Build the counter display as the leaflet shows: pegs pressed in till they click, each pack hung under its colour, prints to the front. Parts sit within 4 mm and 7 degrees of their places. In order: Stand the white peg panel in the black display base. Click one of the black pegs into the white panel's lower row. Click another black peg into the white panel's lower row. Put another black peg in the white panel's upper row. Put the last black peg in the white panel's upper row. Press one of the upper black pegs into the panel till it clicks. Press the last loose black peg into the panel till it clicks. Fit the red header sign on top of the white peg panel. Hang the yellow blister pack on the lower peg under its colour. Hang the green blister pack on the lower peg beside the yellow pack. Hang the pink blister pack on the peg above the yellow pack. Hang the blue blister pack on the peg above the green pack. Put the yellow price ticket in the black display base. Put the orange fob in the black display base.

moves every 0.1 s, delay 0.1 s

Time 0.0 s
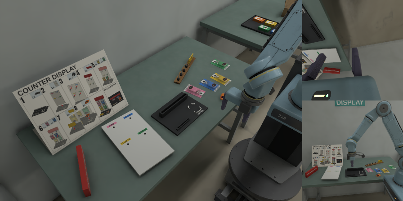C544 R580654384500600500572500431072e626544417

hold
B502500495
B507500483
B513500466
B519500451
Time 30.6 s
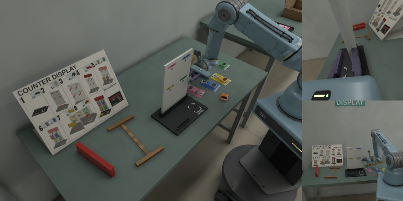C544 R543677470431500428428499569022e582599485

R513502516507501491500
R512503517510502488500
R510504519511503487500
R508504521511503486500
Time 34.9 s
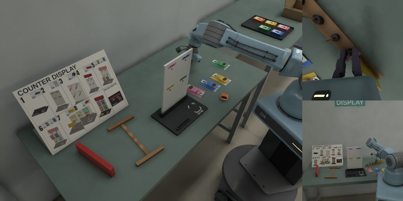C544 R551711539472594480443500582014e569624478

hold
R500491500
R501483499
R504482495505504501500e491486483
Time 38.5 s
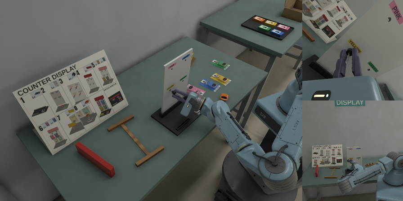C544 R526673441412483544535414536014e599667343

R498502505499500499500
R496505509499499498500
R496504508499499498500
R497501505
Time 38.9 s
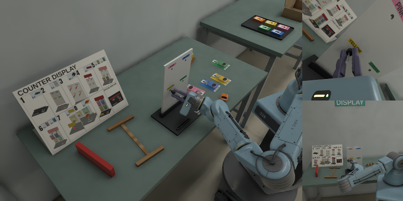C544 R525674443411485544533413537014e596667345

R496500504
R495500505500501501500
R495500504499503507500e501508503
R496501504498505513500e501508503
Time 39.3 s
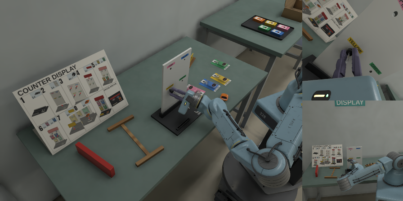C544 R523674444412484544535414538014e595668346

R495501505495504515500e495499503
R495500506490502512500e489489504
R496500506483494507500e478470506
R496500507478487502500e466455514
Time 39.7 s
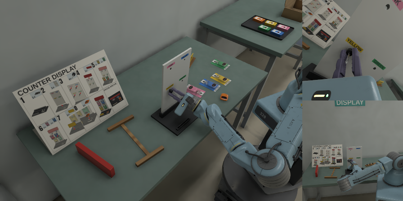C544 R523675445417474550551427545014e592664347

R496500507480490504500e472464514
R496501506486498509500e487485508
R495501505492505512500e497497502
R495501505495510513500
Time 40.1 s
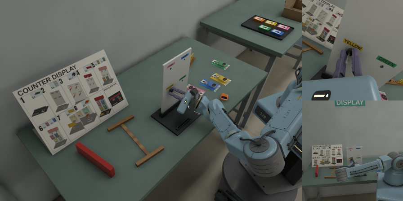C544 R523675446414478546550446567014e586655349

R496501504497508509500
R497500503497503504500
R497500504498500501500
hold
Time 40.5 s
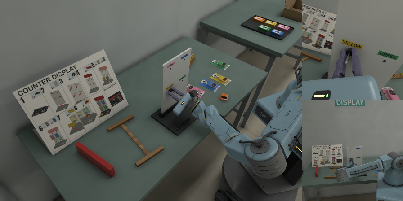C544 R523675446421472554561454565014e587655349

hold
R500500502500500500512
R502499500
R502499499
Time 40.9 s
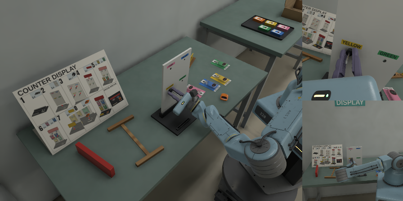C544 R523675446421472554561455565023e587655349

hold
hold
hold
hold
R507500494
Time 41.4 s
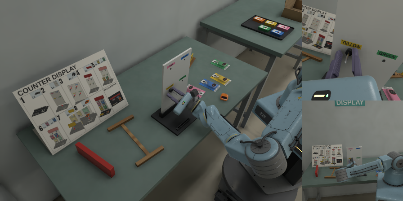C544 R523675446421472554561455565026e587655348

R514500488500501499500
R519501486500503496500
R521504492499505493500
R525508505497508490500e501478495
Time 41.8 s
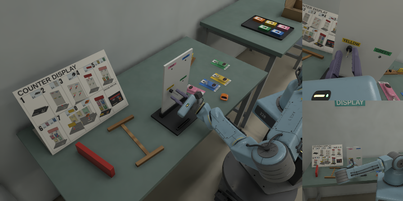C544 R530675442421475556561452564026e593652343

R529512519495509487500e490475503
R531514532493509485500e480479514
R530515538492508485500e471481524
R528514542490507486500e463479535
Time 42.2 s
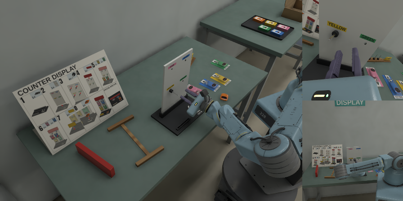C544 R542680451426495567558445560026e585643348

R526512545489506486500e459477543
R522510547488505486500
R517508546487503487500
R513506546486502488500e463465571
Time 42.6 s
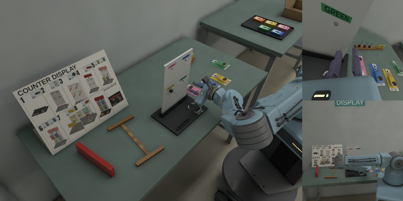C544 R552685471433521571551443565026e567632369

R509503546486501488500e470459573
R504502546487500488500e478457571
R500501544487499488500
R497501542487498489500
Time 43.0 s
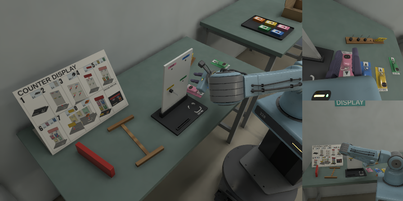C544 R554687491440546565542448575026e557615400

R496501539487497489500
R494501539487496489500
R493501537488495490500
R493503533488495490500
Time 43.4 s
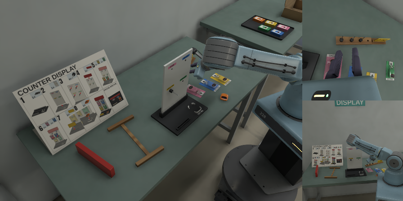C544 R552687508446566552530457585026e557604423

R493503532488494490500
R493505530488494489500
R494506526487494489500
R495507523487493488500
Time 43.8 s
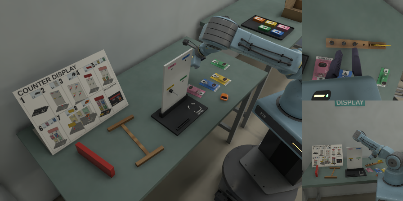C544 R548688522454581535517469594026e561599441

R497507519487492488500
R498507514487492488500
R500508510488493488500
R501508506488493487500
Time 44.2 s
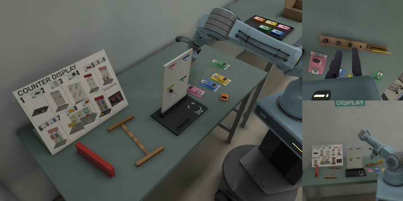C544 R547691530467593514502485599026e563601454

R501509503489493488500
R501512501492495491500
R501515500495498495500
R501510500498499498500
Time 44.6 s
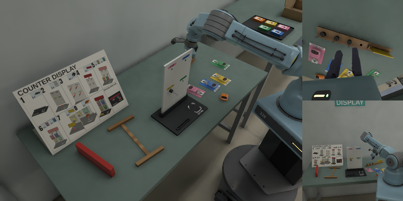C544 R547696531481598499492499600026e564607461

R501504500
hold
hold
R499507499
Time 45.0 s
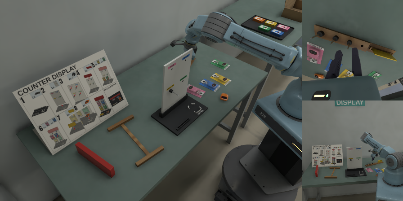C544 R547698531482598498492500600026e564608461

R499516498
R499524498e496518501
R499528499500500500496e496522501
R499523498
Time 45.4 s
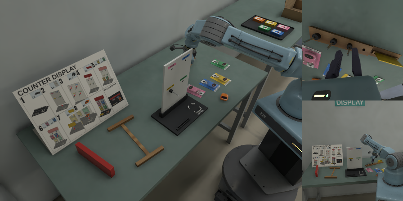C544 R547707530482598498492500600026e562615462

R501515498
R501508498
R500503499
hold
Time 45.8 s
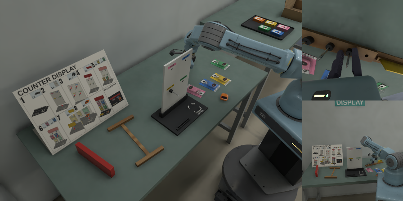C544 R547711530482598498492500600022e562618462

R500499499500500500478
hold
hold
hold
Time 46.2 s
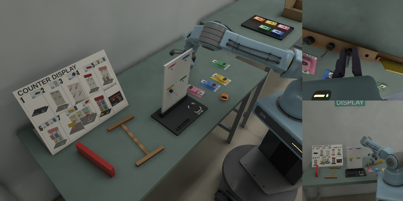C544 R547711529482598498492500600015e562618462

hold
hold
hold
hold
R500492500
